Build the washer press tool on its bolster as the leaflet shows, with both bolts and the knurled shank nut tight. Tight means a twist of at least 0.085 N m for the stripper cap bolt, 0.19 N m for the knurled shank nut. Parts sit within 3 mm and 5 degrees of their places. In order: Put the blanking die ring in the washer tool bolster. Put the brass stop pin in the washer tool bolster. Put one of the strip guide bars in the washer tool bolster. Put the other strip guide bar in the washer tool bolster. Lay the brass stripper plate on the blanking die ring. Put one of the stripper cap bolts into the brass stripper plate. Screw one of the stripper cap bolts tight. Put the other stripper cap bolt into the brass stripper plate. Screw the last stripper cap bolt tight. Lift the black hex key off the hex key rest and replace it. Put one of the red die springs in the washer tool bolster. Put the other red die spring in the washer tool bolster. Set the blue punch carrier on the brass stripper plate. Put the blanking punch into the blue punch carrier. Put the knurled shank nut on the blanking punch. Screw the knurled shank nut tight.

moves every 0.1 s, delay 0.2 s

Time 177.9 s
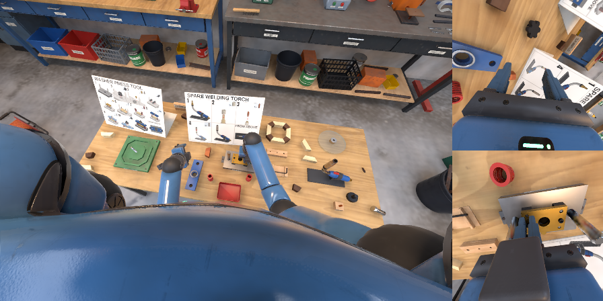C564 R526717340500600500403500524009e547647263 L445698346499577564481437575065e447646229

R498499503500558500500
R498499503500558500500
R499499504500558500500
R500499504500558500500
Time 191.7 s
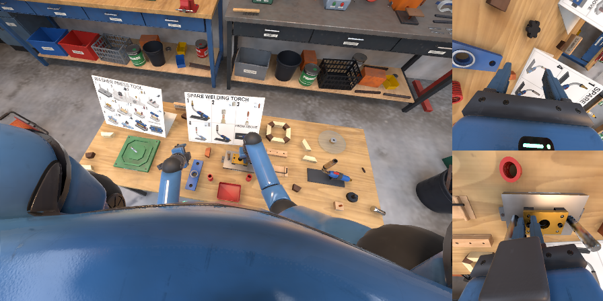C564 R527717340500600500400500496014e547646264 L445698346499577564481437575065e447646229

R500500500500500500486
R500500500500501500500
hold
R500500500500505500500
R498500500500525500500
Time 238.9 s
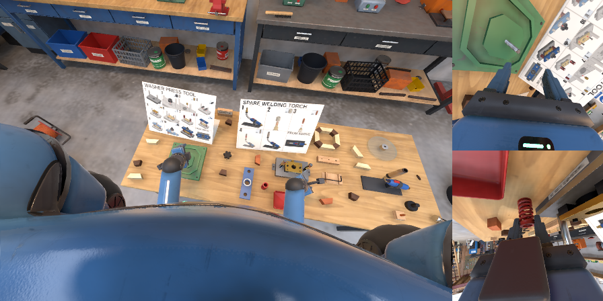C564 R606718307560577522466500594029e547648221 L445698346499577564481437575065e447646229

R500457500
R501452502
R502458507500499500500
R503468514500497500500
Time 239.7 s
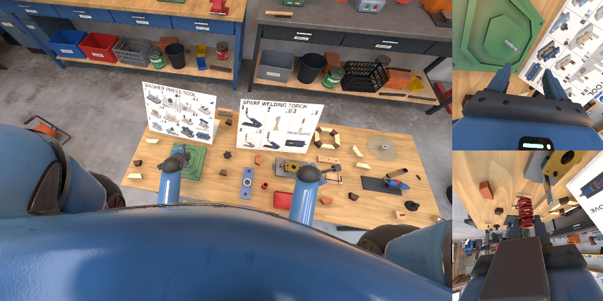C564 R608689315558577526460499592029e549649227 L445698346499577564481437575065e447646229

R505502526500494499500
R503501517501496499500
R501500508501498500500
hold
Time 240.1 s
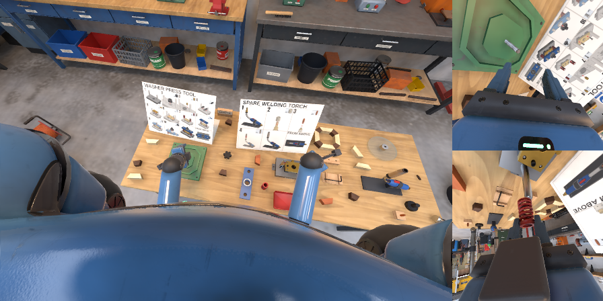C564 R611689328556577531452500587029e551650234 L445698346499577564481437575065e447646229

hold
hold
hold
R500500500
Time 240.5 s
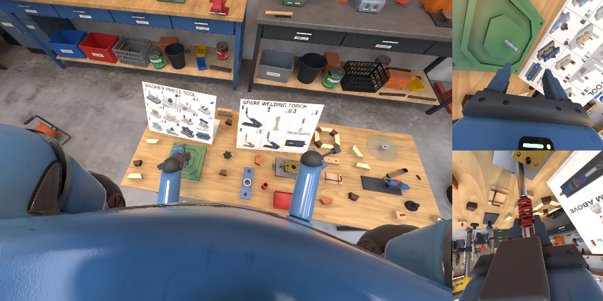C564 R611689330556576533450500587029e552650236 L445698346499577564481437575065e447646229

R500501500
R500502500
R500503499
R499504499
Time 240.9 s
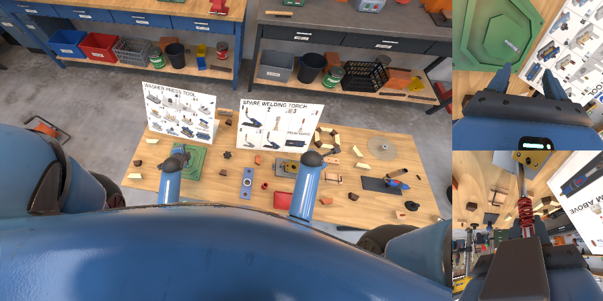C564 R611690330556576533450500587029e552650236 L445698346499577564481437575065e447646229

R499505500
R500505500
R500505500
R500505500
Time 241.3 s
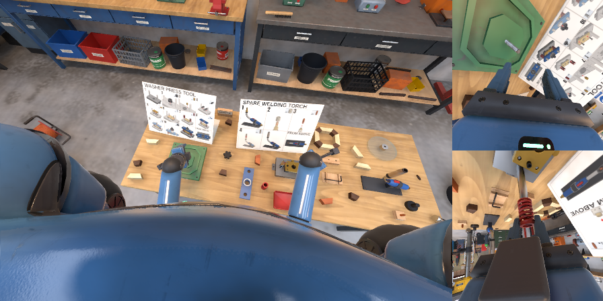C564 R611692330556576532450500587029e552650236 L445698346499577564481437575065e447646229

R500505500
R500504500
R500504500
R500503500
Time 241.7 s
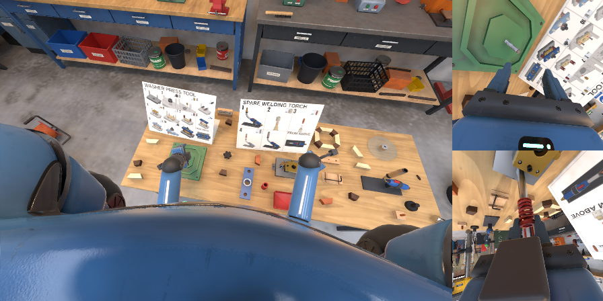C564 R611695330556576532450500587029e552650236 L445698346499577564481437575065e447646229

hold
hold
R500504500
R500510500
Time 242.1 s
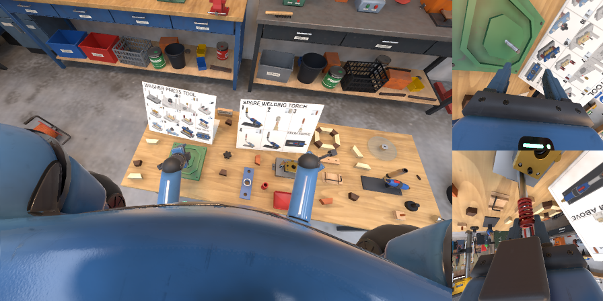C564 R611695330556576533450500587029e552650236 L445698346499577564481437575065e447646229

R500515500
R500518500
R500519500
R500519500
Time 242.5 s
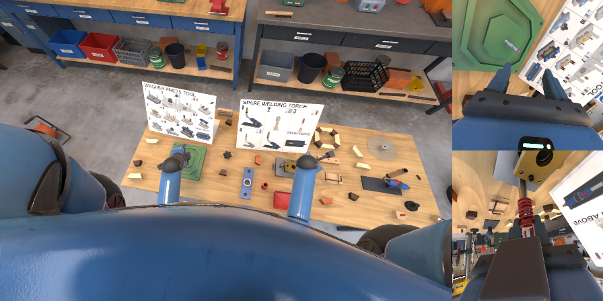C564 R611701330556577532450500587029e552650236 L445698346499577564481437575065e447646229

R500518500
R500517500
R500514500
R500510500
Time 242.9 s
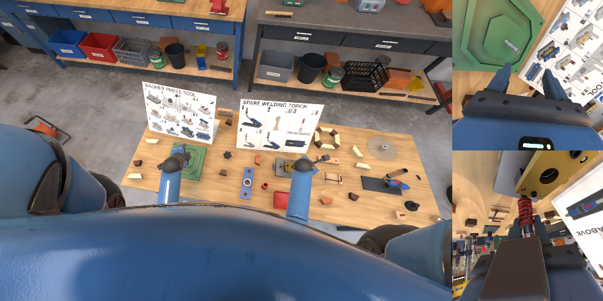C564 R611710330556576532450500587029e552650237 L445698346499577564481437575065e447646229

R500507500
R500505500
R500503500
R500502500
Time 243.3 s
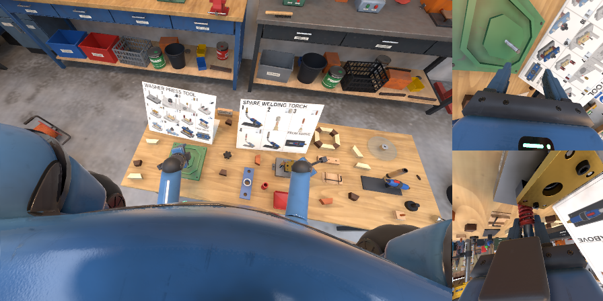C564 R611714330556576533450500587029e553650238 L445698346499577564481437575065e447646229

hold
hold
R500501500500500501515
R500501500500500501509
hold
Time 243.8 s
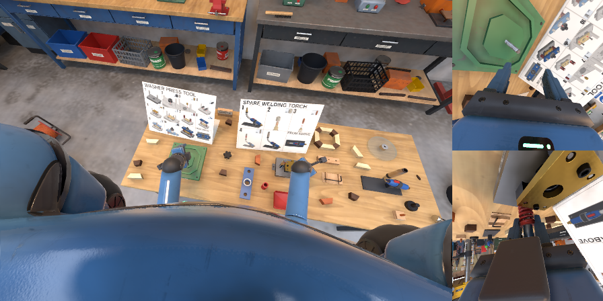C564 R611714330556576533450500587029e553650238 L445698346499577564481437575065e447646229

hold
hold
hold
R500500500
hold
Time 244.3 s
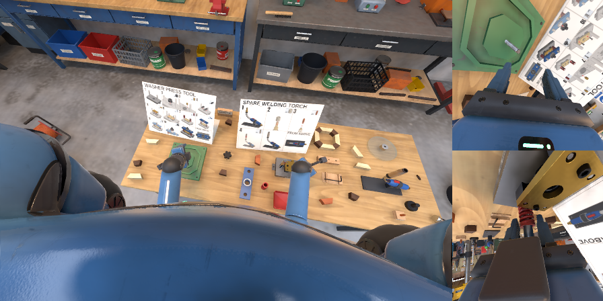C564 R611714330555577533450499587038e553650238 L445698346499577564481437575065e447646229

hold
R500498500
R500496500
R500496500
R500496500
hold
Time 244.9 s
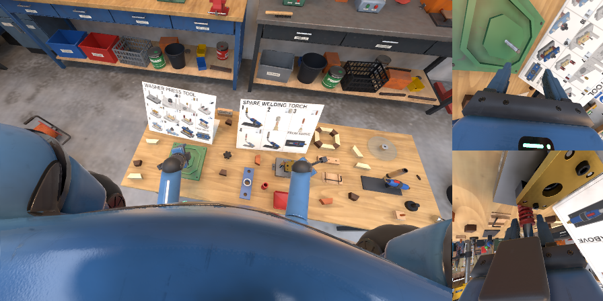C564 R611713330555577533450499587038e553650238 L445698346499577564481437575065e447646229

hold
hold
R499495499499500500517
R497490498499499500500
R490488496500496500500
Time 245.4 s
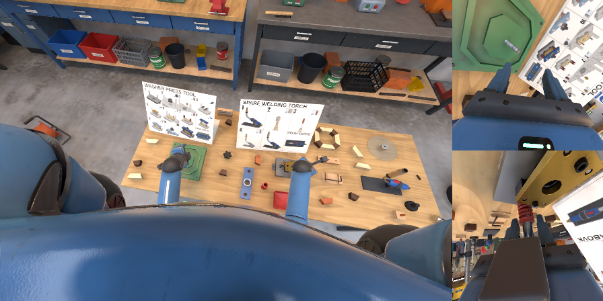C564 R611713330555577533450499587038e553650238 L445698346499577564481437575065e447646229

R481488493499492501500
R469490490499487501500
R459493486499483501500
R455496484499481502500
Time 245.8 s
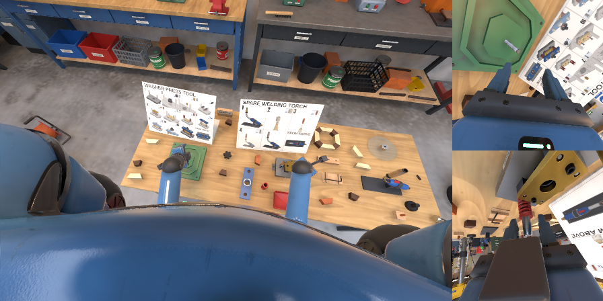C564 R604707328551578536442500582055e550650229 L445698346499577564481437575065e447646229

R454498484499480502500
R451499484499479501500
R448499483500478500500
R447499482502478500500
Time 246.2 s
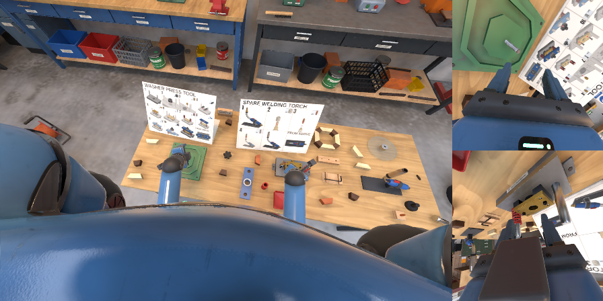C564 R587706322540579546424500565055e549647217 L445698346499577564481437575065e447646229

R448499482502478500500
R455499484502480500500
R463499487502484500500
R472499491502489500500
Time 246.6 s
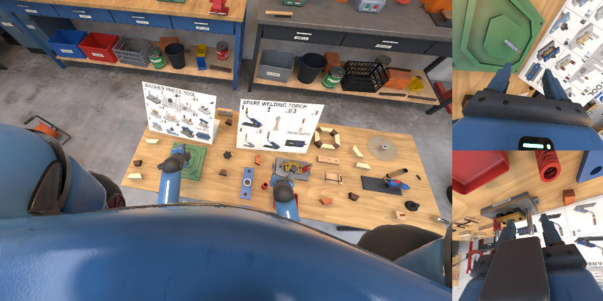C564 R564705314523578558407501536055e555642202 L445698346499577564481437575065e447646229

R482499495501492500500
R491500497
hold
hold
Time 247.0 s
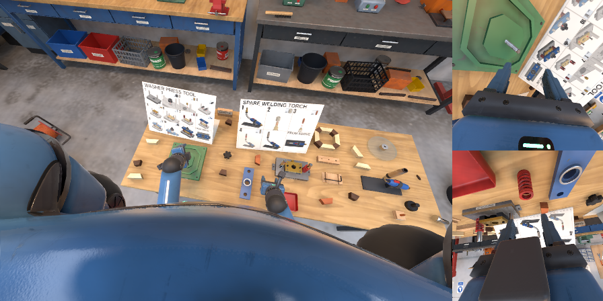C564 R552704310512577563402501519055e563640198 L445698346499577564481437575065e447646229

hold
R499504500500500500492
R499509500
R500515500
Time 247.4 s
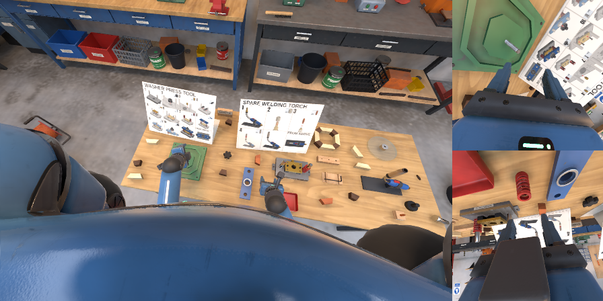C564 R551705310512577563402500518055e564640198 L445698346499577564481437575065e447646229

R500519500
R499519499
R499517499
R500515500
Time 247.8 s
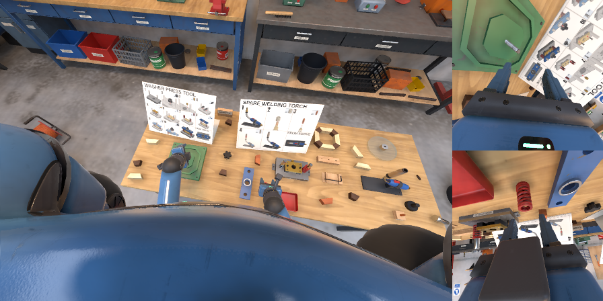C564 R551712310512577563402500518047e564640199 L445698346499577564481437575065e447646229

R500514500
R500510500
R500506500
hold
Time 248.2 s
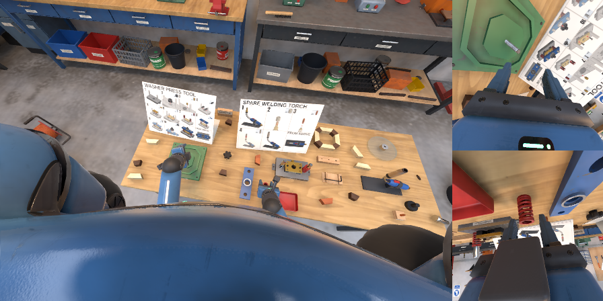C564 R550719309512577563402501518047e563642202 L445698346499577564481437575065e447646229

hold
hold
R500500499500500501460
R500500499500500501460
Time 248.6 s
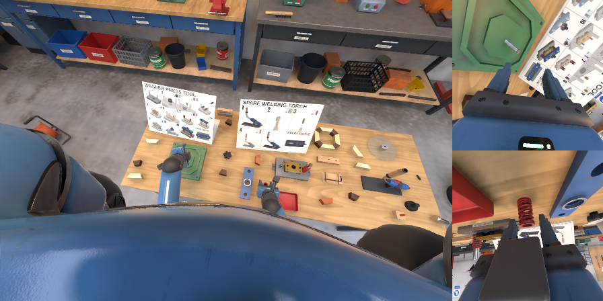C564 R550719310512577563402500518047e563642202 L445698346499577564481437575065e447646229

R500500500500500500460
hold
hold
R500499500500500500468
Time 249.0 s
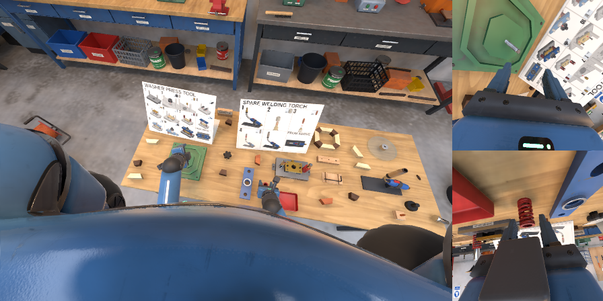C564 R550720309511577563402500518040e563642202 L445698346499577564481437575065e447646229

hold
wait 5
R500495500
R500489500
R502478501500501500500
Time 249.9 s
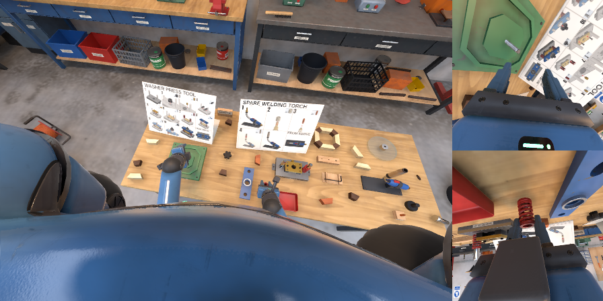C564 R550719309511577563402500518029e563642202 L445698346499577564481437575065e447646229

R503468503500503500500
R506462506500507500500
R511460510499511500500
R517458516498515500500
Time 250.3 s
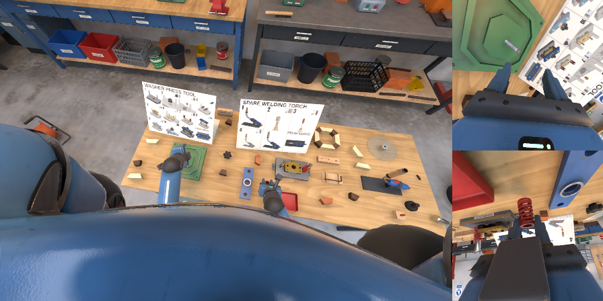C564 R551710310512577563402500520029e563641200 L445698346499577564481437575065e447646229

R521459521498518501500
R524465525499519500500
R527472527500519499500
R529484528500519499500
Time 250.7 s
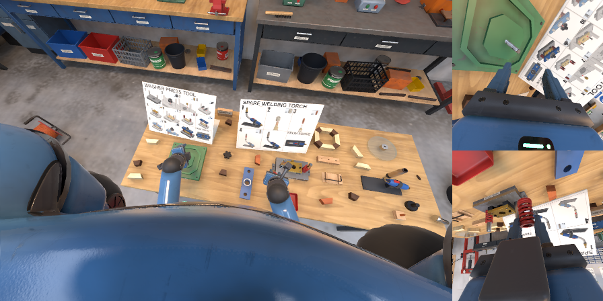C564 R558692316524579557408499540029e560643205 L445698346499577564481437575065e447646229

R529495529501519499500
R527505528501517499500
R523511524501515499500
R516511516501511499500
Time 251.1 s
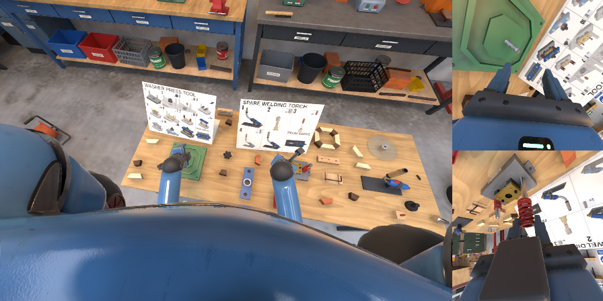C564 R570685328540578548424500565029e555648221 L445698346499577564481437575065e447646229

R509508509501506499500
R504504503
hold
hold
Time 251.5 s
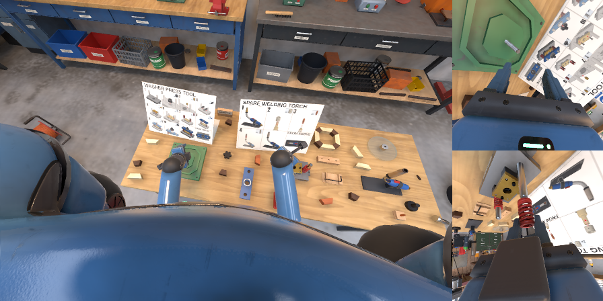C564 R578689336548577541435500576029e553650232 L445698346499577564481437575065e447646229

hold
hold
hold
hold
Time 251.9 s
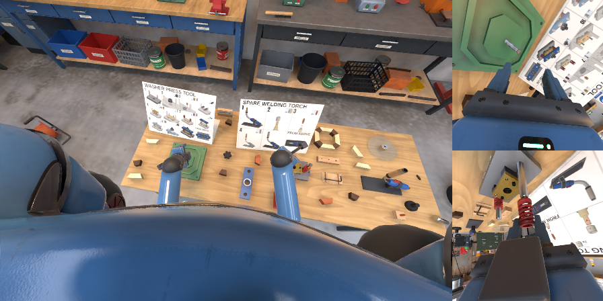C564 R578689336549577541436500576029e553650232 L445698346499577564481437575065e447646229

R500500500
R500501500
R500502500
R499503500
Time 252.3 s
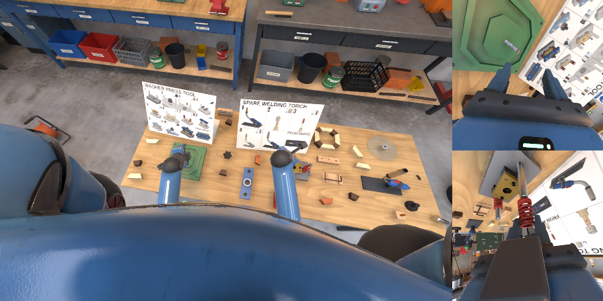C564 R578689336549577541436500576029e553650232 L445698346499577564481437575065e447646229

R499504500
R500505500
R500505500
R500505500
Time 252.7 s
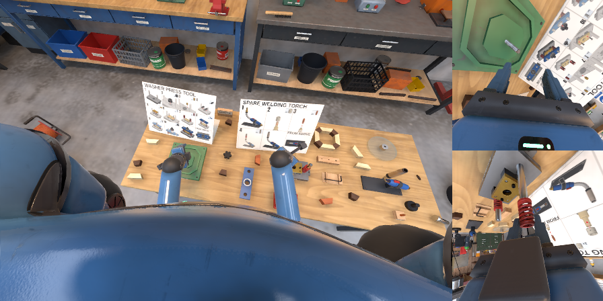C564 R578691336549577541436500576029e553650232 L445698346499577564481437575065e447646229

R500505500
R500504500
R500504500
R500504500
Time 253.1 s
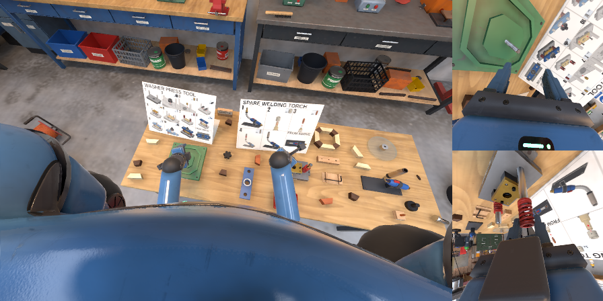C564 R578693336549577541436500576029e553650232 L445698346499577564481437575065e447646229

R500503500
hold
hold
hold
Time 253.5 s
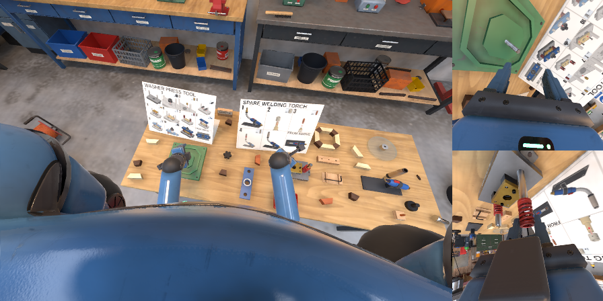C564 R578695336549577541436500576029e553650232 L445698346499577564481437575065e447646229

hold
R500504500
R500510499
R500515499
R500518500
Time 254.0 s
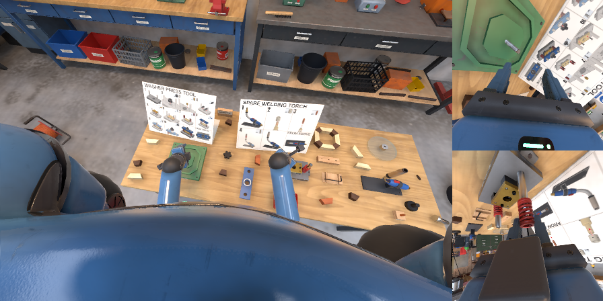C564 R578698336549577541436500576029e553650232 L445698346499577564481437575065e447646229

R500520500
R500520500
R500518500
R499516500
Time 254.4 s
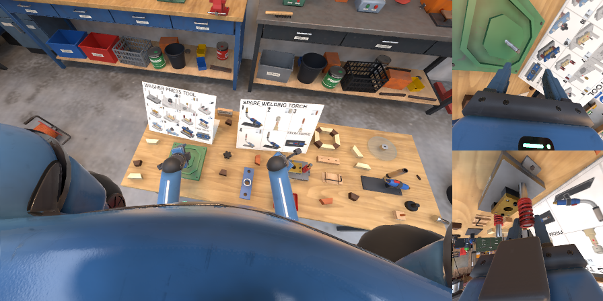C564 R578705336549577541436500577029e553650233 L445698346499577564481437575065e447646229

R500513500
R500510500
R500507499
R500505499
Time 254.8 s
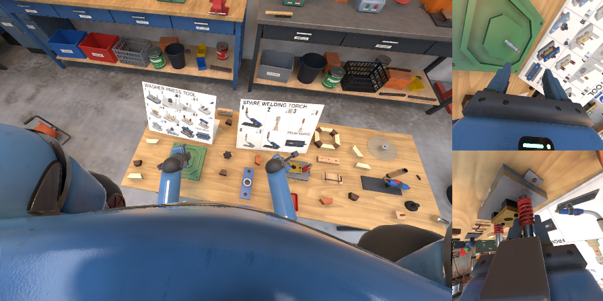C564 R578712336549577541436500576029e553650234 L445698346499577564481437575065e447646229

R500503500
R500502500
R500501500
hold
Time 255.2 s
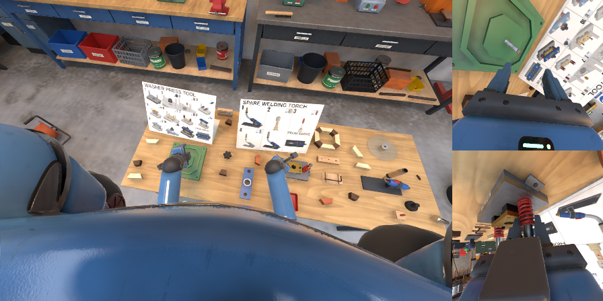C564 R578714336549577541436500576029e553650234 L445698346499577564481437575065e447646229

hold
R500501500500500500514
R500501500500500500508
hold
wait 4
